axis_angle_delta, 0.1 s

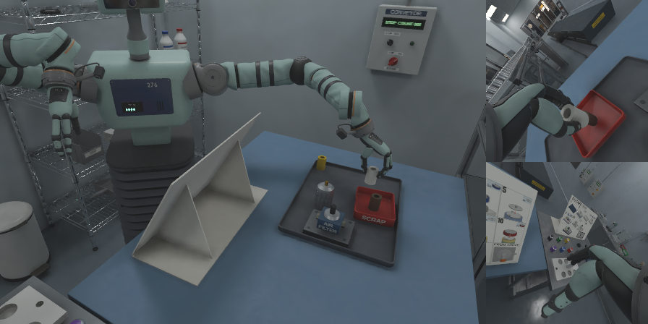R 473 -119 1133, 0 0 -100, 100 0 0, 81, tips 13 -10 103, 18 89 104, 3 89 105. L 483 643 985, 0 0 -100, -60 -80 0, 23, tips 13 -21 104, 20 -57 105, 5 -56 105. Base. Camera 1164 127 1454, -85 17 -50, 19 98 2

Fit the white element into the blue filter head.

right position: 0.0 0.0 0.0; rotation: 0.90 -0.34 0.26 0.1
left position: 2.4 -4.7 0.9; rotation: -0.90 -0.04 -0.44 0.4; gripper: 0.8; thumb: 0.1 -1.3 -0.4; index: -0.1 0.7 -0.2; middle: 0.0 0.6 -0.2
base: 0.0 0.0 0.0
